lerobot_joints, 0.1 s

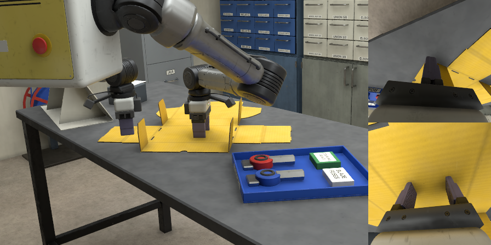R joints 45 35 -67 95 55 -87 -46, 492 -183 15, 0 0 -100, -99 -16 0, 66. L joints 59 14 -97 119 57 -92 43, 291 -27 70, 0 0 -100, 89 45 0, 0. Torso joints 381. Base. Camera -908 -695 484, 89 36 -28, 36 -93 -7
{"right_j1.pos": 45.3, "right_j2.pos": 35.5, "right_j3.pos": -67.4, "right_j4.pos": 95.4, "right_j5.pos": 54.5, "right_j6.pos": -87.1, "right_j7.pos": -45.7, "right_grip.pos": 70, "left_j1.pos": 59.1, "left_j2.pos": 13.8, "left_j3.pos": -97.0, "left_j4.pos": 119.0, "left_j5.pos": 57.0, "left_j6.pos": -92.3, "left_j7.pos": 43.1, "left_grip.pos": 0, "t1.pos": 381.5, "forward.pos": 0.0, "left.pos": 0.0, "turn_left.pos": 0.0}

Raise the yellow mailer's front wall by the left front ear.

{"right_j1.pos": 44.6, "right_j2.pos": 35.4, "right_j3.pos": -67.6, "right_j4.pos": 95.1, "right_j5.pos": 54.0, "right_j6.pos": -86.4, "right_j7.pos": -45.4, "right_grip.pos": 70, "left_j1.pos": 60.9, "left_j2.pos": 10.0, "left_j3.pos": -100.3, "left_j4.pos": 116.0, "left_j5.pos": 57.8, "left_j6.pos": -89.6, "left_j7.pos": 28.4, "left_grip.pos": 1, "t1.pos": 380.8, "forward.pos": 0.0, "left.pos": 0.0, "turn_left.pos": 0.0}
